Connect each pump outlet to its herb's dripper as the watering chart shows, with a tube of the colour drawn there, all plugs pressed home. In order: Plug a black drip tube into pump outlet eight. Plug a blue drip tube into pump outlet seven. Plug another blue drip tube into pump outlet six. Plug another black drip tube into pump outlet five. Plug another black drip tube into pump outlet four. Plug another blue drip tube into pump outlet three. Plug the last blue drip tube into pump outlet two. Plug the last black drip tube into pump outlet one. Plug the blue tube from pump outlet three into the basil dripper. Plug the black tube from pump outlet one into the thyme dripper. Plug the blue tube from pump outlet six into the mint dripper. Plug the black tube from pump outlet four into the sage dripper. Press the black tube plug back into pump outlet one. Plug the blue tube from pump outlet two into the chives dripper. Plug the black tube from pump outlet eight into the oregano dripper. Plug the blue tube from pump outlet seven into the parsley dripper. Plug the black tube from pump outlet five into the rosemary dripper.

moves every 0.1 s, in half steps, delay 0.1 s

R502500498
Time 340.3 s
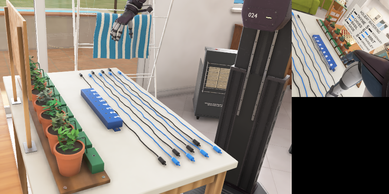C524 R481571572500600500441500420081t513490603i518589604m503590605r489590602l476588586e540496627

hold
Ri501500500r500491501l500498501
Rm501500500r500464495l502480506
Ri502500500m502500500r502446473l505455497
Rr502456456l506448473
Rl504467460
hold
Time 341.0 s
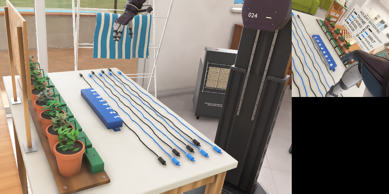C524 R481571572500600500441500420081t513490603i520589604m505590605r491536578l481543583e540496627

Rl500500488
Rr500500498
R502492496r500501497l500500498
R502478496r500501497l501500498e500482500
R502462498e500466500
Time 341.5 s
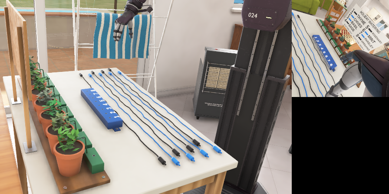C524 R481570572500600500441500420081t513489603i520589604m505590605r491533557l482532552e540494627

R502454498r500500499l500500499e500456500
R502454498e500458500
R502464498e498462498
R502482498e496478498
hold
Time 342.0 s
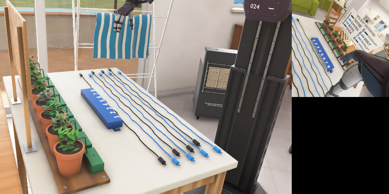C524 R481560572500600500441500420081t513489603i520589604m505590605r491533556l482532550e540485627

hold
hold
hold
hold
B501499500
B503494499
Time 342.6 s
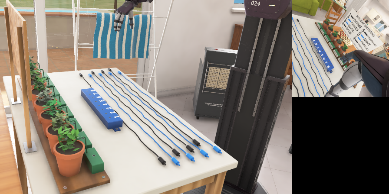C524 R481560572500600500441500420081t513489603i520589604m505590605r491533556l482532550e540485627

B507487497
B511480495
B514473493
B517466491
B521460490
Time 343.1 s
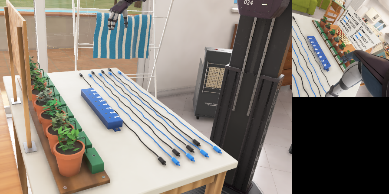C524 R472560575500600500439500420081t513489603i520589604m505590605r491533556l482532550e531485630

B524455489
B525451488
B527448487
B528447486
B528445486
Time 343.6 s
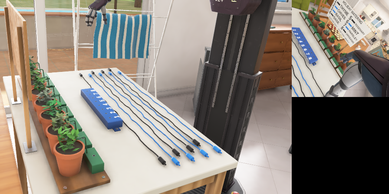C524 R442560589500600500436500423081t513489603i520589604m505590605r491533556l482532550e501485641

B529444486
B528446487
B528447487
B527449487
B525453488
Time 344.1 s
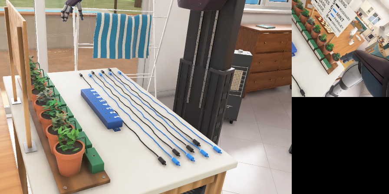C524 R413560603500600500432500426081t513489603i520589604m505590605r491533556l482532550e478485651

B522457490
B520462491
B517468492
B513474493
B509481495
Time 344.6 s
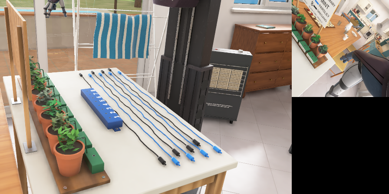C524 R390560615500600500429500429081t513489603i520589604m505590605r491533556l482532550e457484661

B506489497
hold
hold
hold
hold
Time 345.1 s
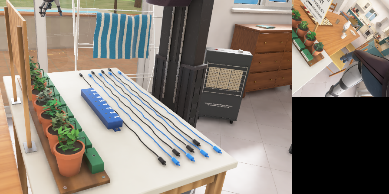C524 R385560619500600500429500430081t513489603i520589604m505590605r491533556l482532550e452484664

hold
hold
hold
hold
R516508486500492500500t500506501i500492501m500493500
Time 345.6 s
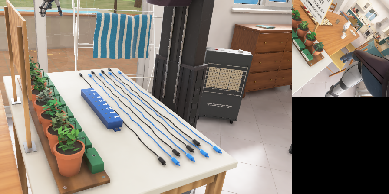C524 R385560619500600500429500430081t513489603i520589604m505590605r491533556l482532550e452485664

R532518476498484500500t500512501i500485501m500488500
R546528466498474500500t500513501m500488500
R554532462498468500500t500512500i500489500m500488500
R554532462496462500500t500512500i500489500m500488500
R550530466496460498500t500513500i500488500m500488500
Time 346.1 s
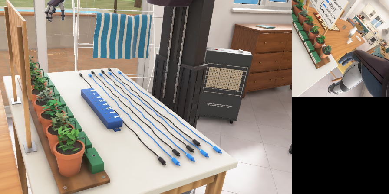C524 R393565613500600499441499419060t513503605i520574605m505576605r491533556l482532550e452486665

R544526470496458498500t500513500i500488500m500488500
R540524474498460500500t500511500i500489500m500488500
R536520478498460500500t500509500i500494500m500495500
R534518480498458500500t500503500i500496500m500495500
R530516480498458500500t500503500m500496500
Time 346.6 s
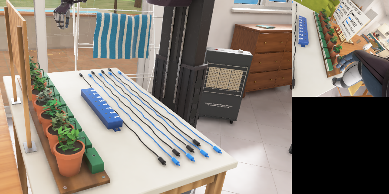C524 R404572606502600496475497403024t513521605i520556606m505559605r491533556l482532550e450492664

R528516482498460502500t501509497i499494498m500494498r500500499l500500499
R526514482500460502500t500502500i500499500m500498500l501500500
R524514482500460500500i500501500
R522514484500460500500
R520512484500460500500
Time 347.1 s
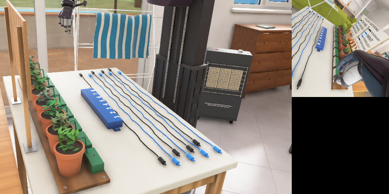C524 R411576602502600496511495401018t513524604i520554605m505555605r491533555l482532550e446495660

R520512484500460502500
R520512484502460502500
R520512484502460500500
R518510484502460500500
R518510484502458500500
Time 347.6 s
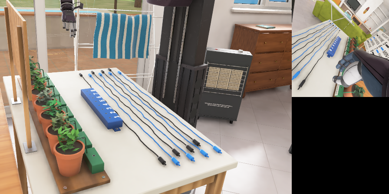C524 R416579599503600497545496411019t513524605i520555605m505555605r492533555l482532550e439496655

R516510484502460502500
R516510484502460502500
R516510484502460500500
R518510484504460500500
R518510484504460500500
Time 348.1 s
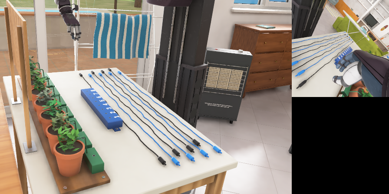C524 R419582596502600499571498429019t513524605i520555605m505555605r492533555l482532550e434498649

R516510482504460500500
R516510482504460500500
R516510482504460500500
R516512484504460500500e474504458
R516512484504460498500
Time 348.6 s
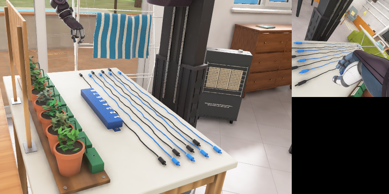C524 R423584592502600503591499458019t513524605i520555605m505555605r492533555l482532550e428500640

R516512484504460498500
R518514484504460498500
R520516484504460498500
R520518484504460498500
R518520484504458498500
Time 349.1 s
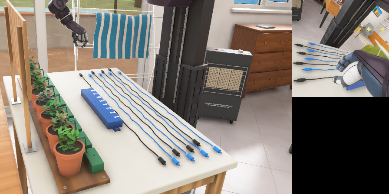C524 R427589588502600507600498496019t513524605i520555605m505555605r492533555l482532550e422503627

R518522484504458498500
R518526486504460498500
R518530488504460498500
R518536492504460498500e492520446
R512536498504466498500e494518450
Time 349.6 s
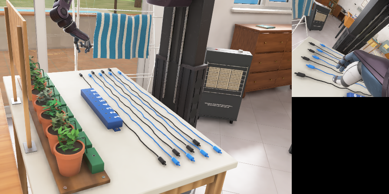C524 R431595585501599511596496528019t513524605i520555605m505555605r492533555l482532550e419507617

R508534502504472498500
R502532508502480500500
R500530510500486500500
R500518508500494500500
hold
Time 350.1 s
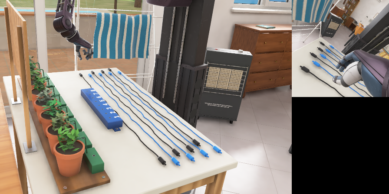C524 R432603586500599513587494549019t513524605i520555605m505555605r492533555l482532550e419512608

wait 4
R502498498
hold
hold
hold
R496514514
R490532530
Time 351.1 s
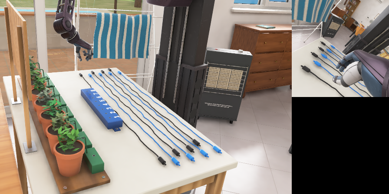C524 R432604586500599513587494549019t513524605i520555605m505555605r492533555l482532550e419512608

R484546546
R482552552
R480556554500498502500
R480556554
R480556550502498502500
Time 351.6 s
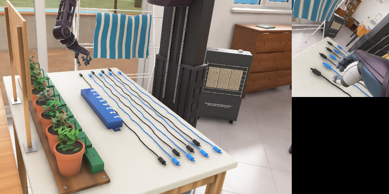C524 R427617598499599513587494550019t513524605i520555605m505555605r492533555l482532550e422520610

R482556544
R490554528
R496548514
R500536504
R502524500
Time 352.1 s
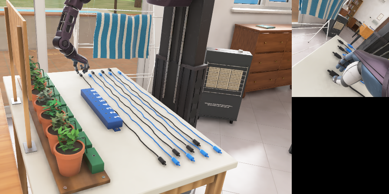C524 R424629606499599514586493550019t513524605i520555605m505555605r492533555l482532550e426530608

R502512498
hold
hold
Rt499504500i500495500m500496500
hold
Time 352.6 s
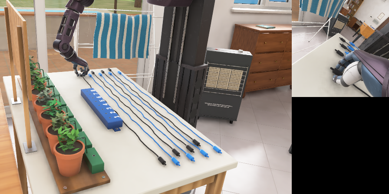C524 R424632606499599514586494550018t513525604i520555605m505555605r492533555l482532550e427532606

Rt500507498i500497499m500496498
Rt502525490i498489496m499488494r500501498l500500498
Rt503532485i498486494m499485493r500500497
Rt504535480i497482492m499483491
Rt505536478i497481491m500482490r500500498l501500498
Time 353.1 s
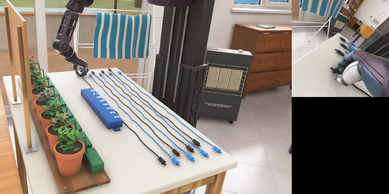C524 R423632606498599514586494550008t514530604i518550605m505550604r492534553l482533548e427532606

Rt504534481i498482492m499483491r500500498
Rt503530483i500483492m499485492r500500498l501501498
R504496500t502526487i499487495m500488494r500500498l500500498
R504488500t501522490i502489496m498490495r500500498l500500498
R502476498t499517493i498493497m498492496r500500498l500500498
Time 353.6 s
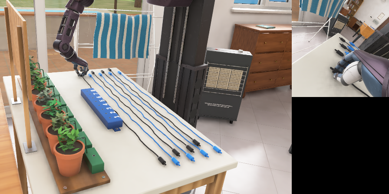C524 R424632606499599514586494550008t514530604i520550604m507550605r492533550l482533546e427532606

R504466496t498509497i499497499m499496498r500501498
R506456494t499507498m500496499
R506452492t499506498r500501499l500501499
R504452492t500510497i499495499m499494498r500501499
R504458494t500513496i499494499m499493497
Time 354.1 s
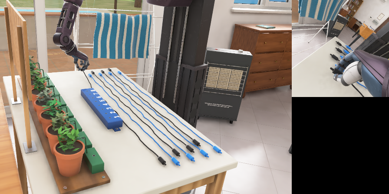C524 R424621605498599514586494550010t513528604i520550605m505551605r492535548l482534543e423523612

R504474498t501515495i499493498m499492496l500501499
Rt501514495r499501499
Rt501512496i499495498m500493497
Rt501511496m500494497
Rr500501500
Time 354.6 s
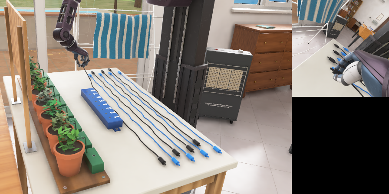C524 R425618605499599514586494550009t513528604i520550605m505550605r491536547l482535543e422520614

Rm500495498
R502484496498500500500t501520493i499491497m500491496l500500501
R504458492496502502500t503529486i498487494m499486493
R506430488492506506500i498486494
R510406482488508508500t503529486m499485492
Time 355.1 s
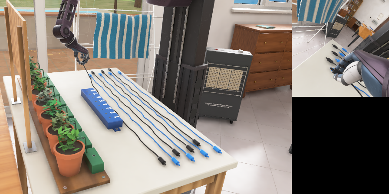C524 R425611603497599512587497549008t513529604i519550605m504550605r491536547l481535543e422515619

R514396470482510510500t504532483i498484493m500484491
R520400454480512512500t504534480i497482492m500483490l500500499e510440558
R527418436476514512500t504535480m499482490
R529442422472516514500t504532482i496486493m497484491
R531466420470518514500t504529486i496489495m498486493
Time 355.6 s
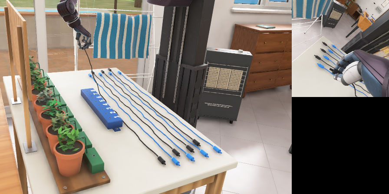C524 R429589590486599493591515538008t512529604i521548604m504550605r491536547l481535542e424502632

R529484428468518514500t504525488i497490496m501488494
R527494436468518514500t503524490
R522500446466520514500t502523490m499489495
R520502452466520512500t502522491i498490496
R518502458466520512500t502521491m499490495
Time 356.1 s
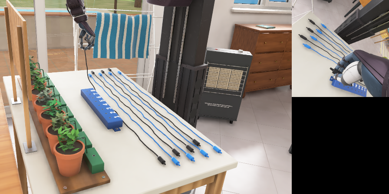C524 R434587575473592473593533518008t513529604i520549605m506550605r491536547l481535542e425502634

R518502460466520510500t502520492i498491497
R516502462466520510500t502522491i498490496
R514504466468520510500t502524490i498489496m498488495
R516504468468522510500t502524489m498488494
R516504470468522508500
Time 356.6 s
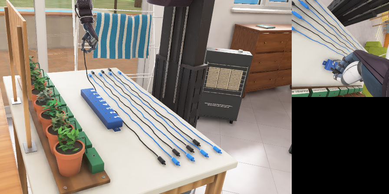C524 R438588565457577453590543488008t514529604i519550605m504549605r491536547l481535542e427504638

R514506472470520508500i499488495
R514506476472520506500
R512506478474518506500t502525489i499487495
R512508480476518504500
R510508480478518504500
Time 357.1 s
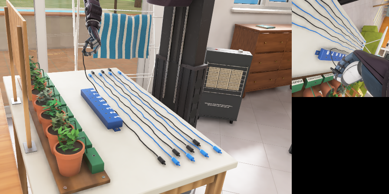C524 R440588559446564445584542465008t514529604i520550605m504549605r491536547l481535542e429509640

R510510478476520506500
R510510476474524506500t501521491i498490496m501490495
R510512476472526506500t501522491i498489496
R510512476472526506500t501523490m500489495
R510514476472528506500e534562500
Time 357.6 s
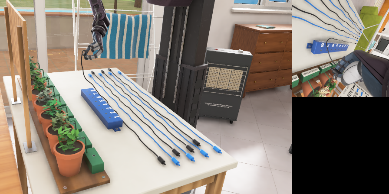C524 R442591554433549445573535441008t514529604i520550605m506550605r491536547l481535542e435521642

R510516474472528506500t501522491i498490496m499489495e536564494
R510518474472530506500t501518493i498492497m499491496
R510520476472530506500t501519492i498491496m499490495
R510522476474530506500t501517494i499492497m499491496
R510524476474530506500t501520492i499490496m500490495
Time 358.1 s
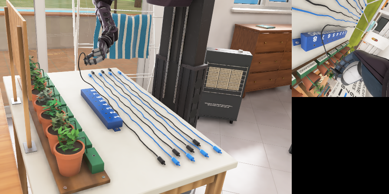C524 R443595548416533456552519416009t513529604i519550605m505550605r491536547l481535542e448541640

R510528476476530506500t501517493i499492497m500491496
R510530476476530506500t501521491i499490496m499490495
R510532478478528504500t502523490i498489496m499489494
R510534480480526504500t503527487i498487495m499486493
R508536482488518504500t503528487
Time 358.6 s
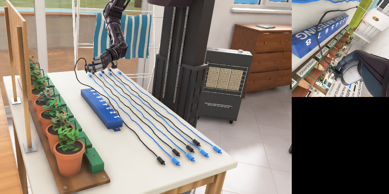C524 R445602543407522471530503405008t513529604i520550605m505550605r491536547l481535542e460554634

R506536484t503529486i498486494
R504530488t503528486
R502516492500500500500t502525489i498488495m500488494
Rt501518493i498492497m501491496
Rt501517494
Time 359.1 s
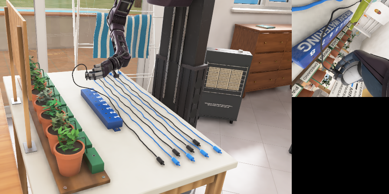C524 R446608541405520476525500403008t513529604i521549605m505550605r491536547l481535542e466560627

Rt501516494m500492496
Ri498493497
Rt501515495i499494498m499492497
Rt501516494i499493497m500492496
R500502498t502519493i499491497m500491496
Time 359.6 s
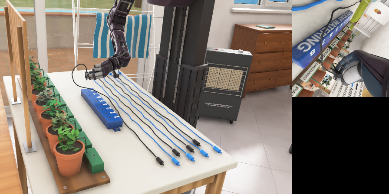C524 R446608541405520476525500403009t513528604i520550605m505550605r491536547l481535542e466560627

hold
R500500498t502520492m499490495
hold
Rt502519493i498492497
hold
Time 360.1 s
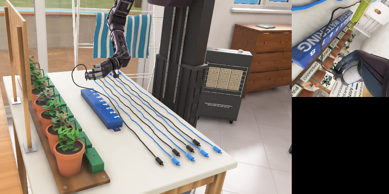C524 R446609541405520476525500403009t513528604i520549605m506550605r491536547l481535542e466560627

hold
Rt502518493m499491496
hold
hold
hold
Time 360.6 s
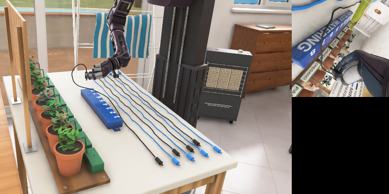C524 R446609541405520476525500403009t514528604i520549605m505550605r491536547l481535542e466560627

hold
Rt501519493
hold
hold
hold
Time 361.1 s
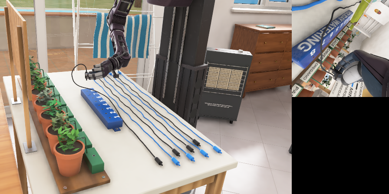C524 R446609541405520476525500403009t513528604i520550605m505550605r491536547l481535542e466560627

hold
hold
R504514498502500500500
R506528498
R506538498502500502500
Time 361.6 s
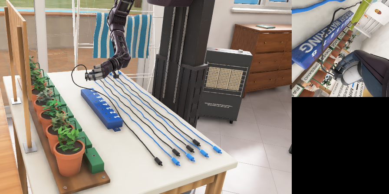C524 R446611541405520476525501403009t513528604i520550605m505550605r491536547l481535542e467561626

R502540498
R500538500
R502532500t502521492i499491497m499490495
R502522498t502519493i499492497m499491496
R502512498t502518493
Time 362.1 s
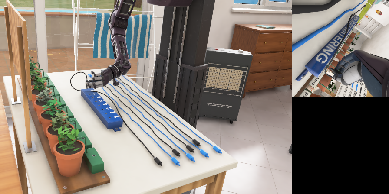C524 R446620541405519476525501403009t513529604i520550605m505550605r491536547l481535542e469563621

R500506498m500491496
Rt501518493
R500500498
hold
hold
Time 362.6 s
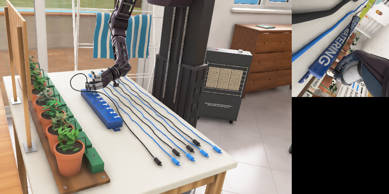C524 R446620541405519476525501403009t513529604i520550605m505550605r491536547l481535542e469564621

hold
hold
hold
R502502500
R502506502
